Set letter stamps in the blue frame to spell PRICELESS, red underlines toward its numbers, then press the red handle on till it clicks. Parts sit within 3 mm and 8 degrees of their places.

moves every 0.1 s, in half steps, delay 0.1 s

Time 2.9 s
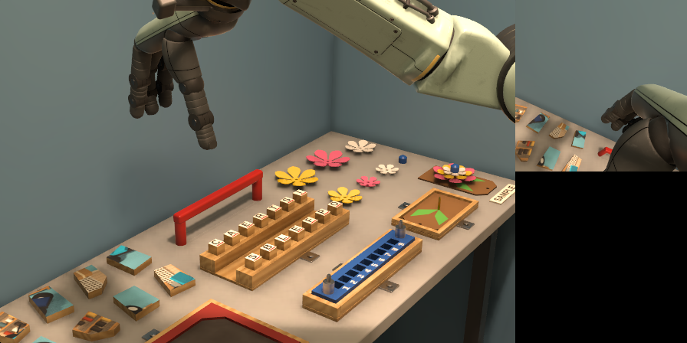C523 R470586492500600500436500577115t519487648i527625649m505626650r484626645e570566472

hold
R500504500
R500518500e500518500
R500536500e500536500
R500548500e502544500
R500548502e504542500
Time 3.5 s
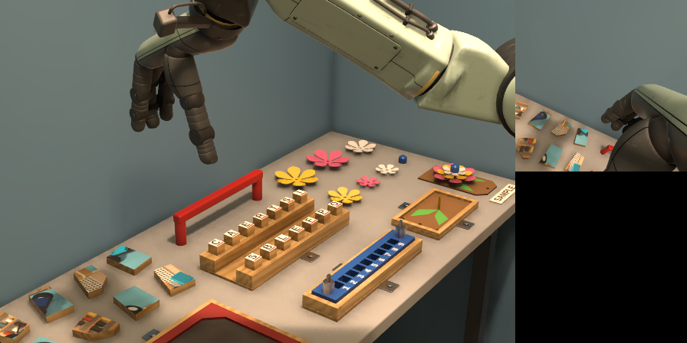C523 R470592492500600500436500577115t519487648i527625649m505626650r484626645e571570472

R500542500e502540500
R502536500e500540500
R502538500e500540500
R500532500e498538500
R500518500e494526499
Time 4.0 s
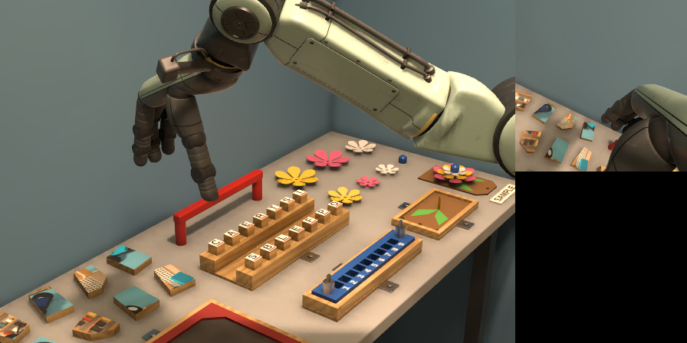C523 R470604492500600500436500577115t519487648i527625649m505626650r484626645e571581472

hold
R500498500
hold
hold
hold
Ri499500500m500497500
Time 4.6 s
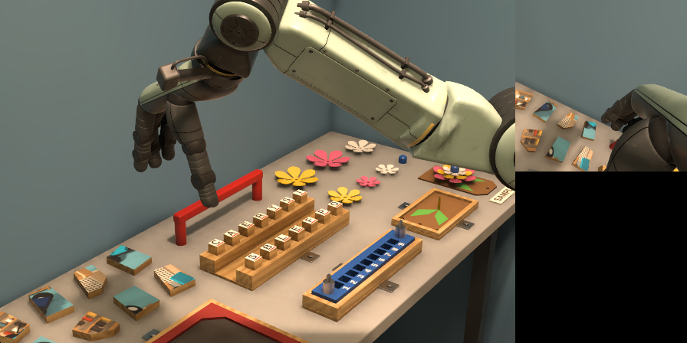C523 R470605492500600500436500577115t519487648i527625649m505626650r484626645e570584472

Ri497500500m500477497r500485501
Ri495500500m501444479r500454492
Ri494500499m502435451r502428461
Rm502455447r503441442
Rm502483463r503472449
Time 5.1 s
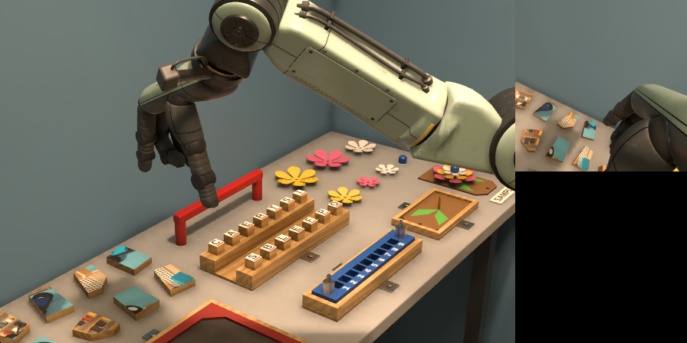C523 R470605492500600500436500577085t519487647i521622650m507560615r484562622e571584472

Rm501497486
Rm500499495r500499492
R500500502t500501500i499501500r500500495
R508508523t500504501i499497500m500500499
R519518550500498500500t500507501i499494500r500501497
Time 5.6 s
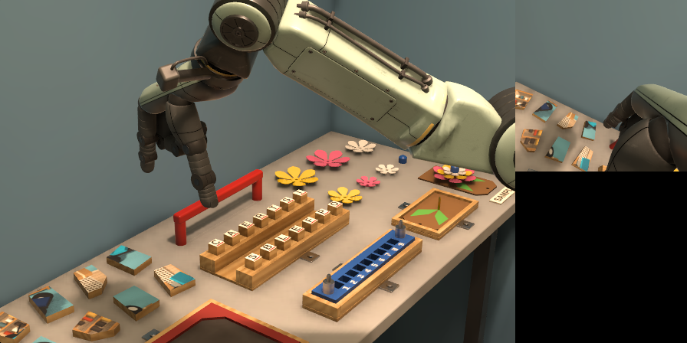C523 R470605492500600500436500577079t520488648i520620650m507552590r487548582e571584472

R529526571500496500500t500509501i500491500
R538532584500494500500t500510501i500491500
R544532587500494500500t500510500i500490500
R546534583500494500500t500511500i500490500
R551534579t500510500i500489500
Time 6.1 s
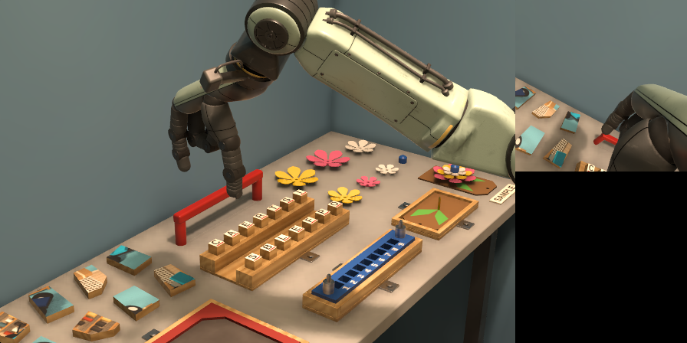C523 R480613513500600500433500574057t520502649i519605650m508552590r487548580e579590480

R555536578500496500500t500510500i500489500
R557536574500494500500t500510500i500489500
R561534572500494500500t500509500i500489500
R566536569500494500500t499509500i500489500
R568536563502496500500t500510500i501489500
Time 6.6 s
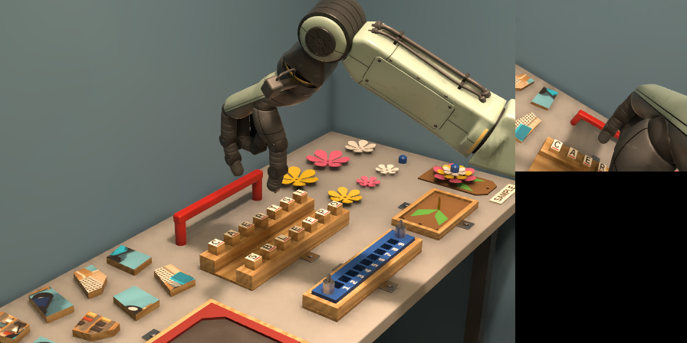C523 R495623534500600499429501570034t520517649i520588650m508552590r487548580e593596487

R571538559502496500500t500510500i501494500
R575536556500494500500t500511500i500496500
R574536549500494500500t500501499i500496499
R568532543500496500500t500500499i500498500
R559528532500496500500t500502500
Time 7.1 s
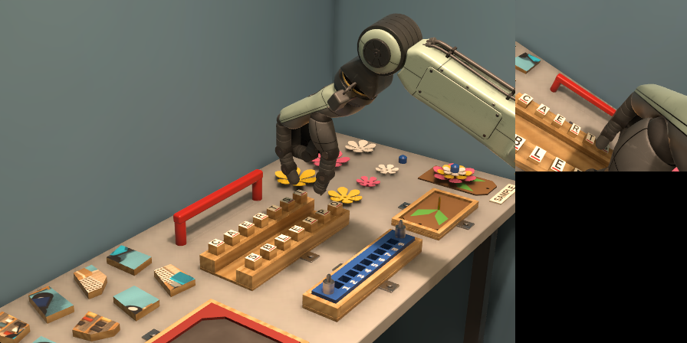C523 R515633550500600500425500566017t519529649i520579650m508552589r487548580e608601488

R546522523t500502500i500499500
R529514513t500506499i500494498m500500498r500500498
R510506505t500501500i499500500m500500501r500499500
Rt500501500i500501500m500500501r500500501
Rt500503500i500498500m500500499r500500499
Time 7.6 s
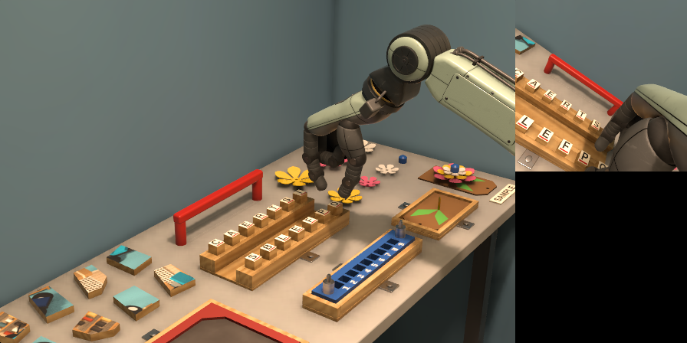C523 R524637554500600500424500565013t519532648i521577650m508552589r487548579e615603487

Rt500501500i500501500m500501500r500501500
R489502509m500500501
R472506521m500500501r500500501
R456510534500498500500
R446514541
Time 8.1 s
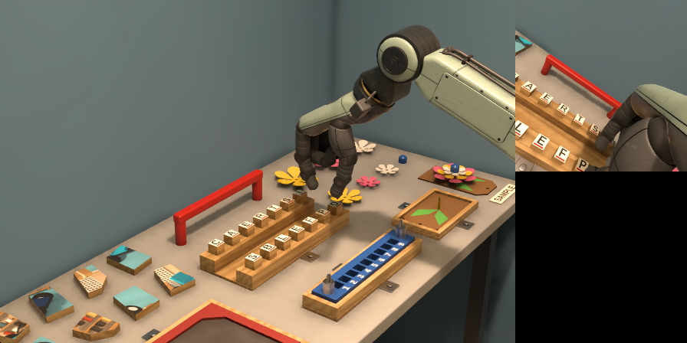C523 R520638557500600499424500565013t520533648i521578650m508553590r487549580e612602489

R446518541
R452522536
R465526525
R481528514
R491530507
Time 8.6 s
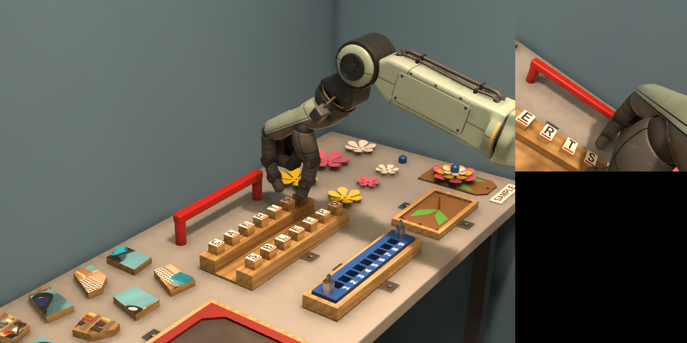C523 R507644566500600499423501564013t519533648i521578650m508553590r487549580e601597498

R498530502
R500520500
hold
hold
R500500500
R502502502t500504500i500497500
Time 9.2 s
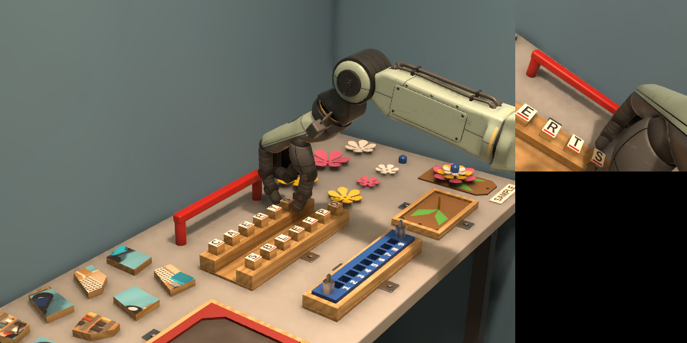C523 R507650567500600500424500564013t519533648i521578650m508553590r487548580e600597498

Ri500496500
Rt500504500i500496500
Rt500504500i501495500
Ri501496500
R500498500t500503500i501495500
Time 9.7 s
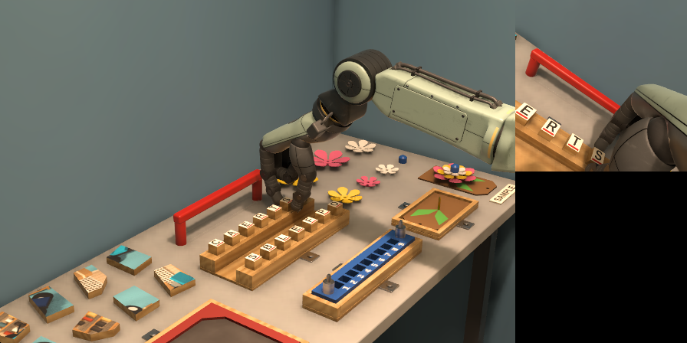C523 R507650567500600500424500564006t520538648i521574650m508552590r487548580e600597498

R500492500t500501499i500498499
R500478500t500505498i500494498m500500497r500500497
R502462498t501510497i501491497m500499496r500500496
R511452491m500500496
R524452482m500500496r500500497
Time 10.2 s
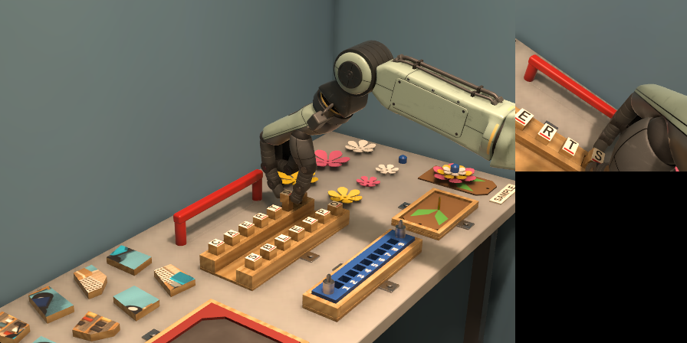C523 R507645567500600500424500564004t520538648i521571650m508552587r487549577e600597498

R550468465m500500496r500500497
R571484451m500500496r500500497
R582494442m500500496r500501497
R582498440m500500496r500501497
R582502442
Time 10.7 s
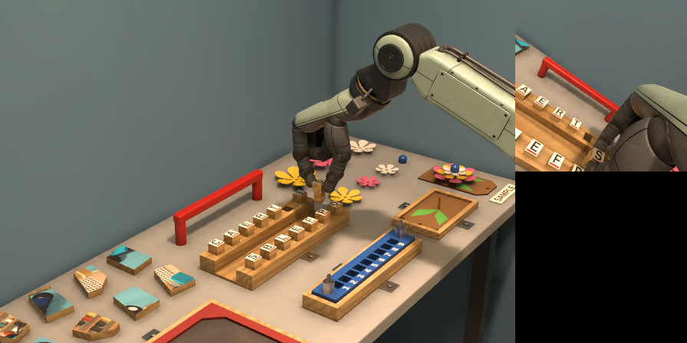C523 R522637557499600500424499564004t520539648i521571650m508553581r487549573e613602488

R582504444m500500497r500501497
R574504447
R563506454m500501498r500501498
R546512466
R530518479m500501499r500501499
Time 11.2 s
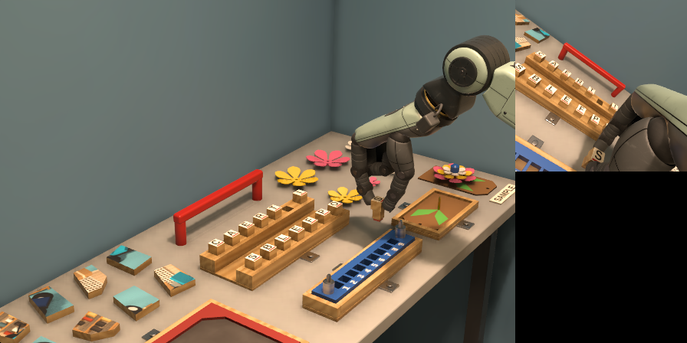C523 R543638542499600500424499565004t520539648i521571650m508553577r487550569e632605473

R515524489
R504526496
R500516500500500498500
hold
hold
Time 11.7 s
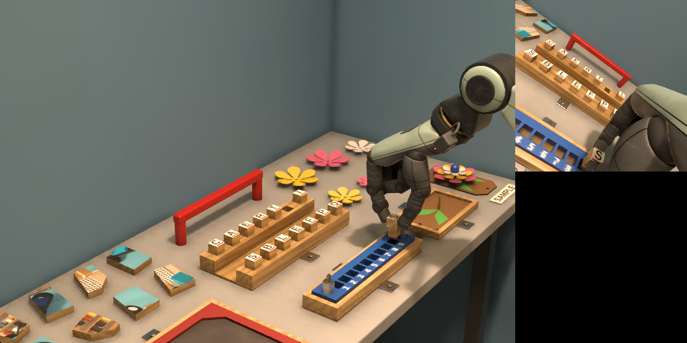C523 R547643539500600500424500564004t520539648i521571650m508554576r486551568e637605469

hold
R498502500
R498504500
R498510500
R500514500
R500518500
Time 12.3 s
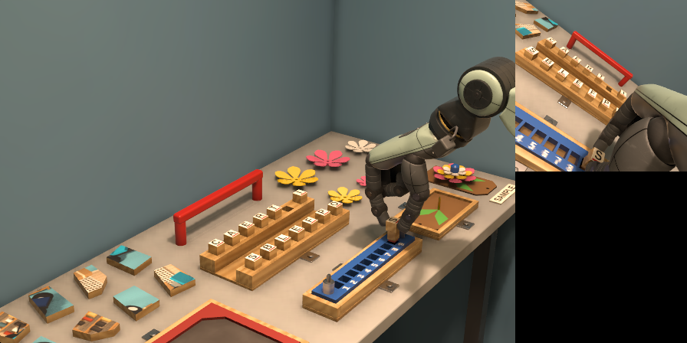C523 R546645539501600500424501564004t520539648i521571650m508554576r487551568e637605469

R500518500t501507499i501493498
R500518500t500502499i500498499
R500514500t500499500i500501500
R502508500
Rt500499500i500501500
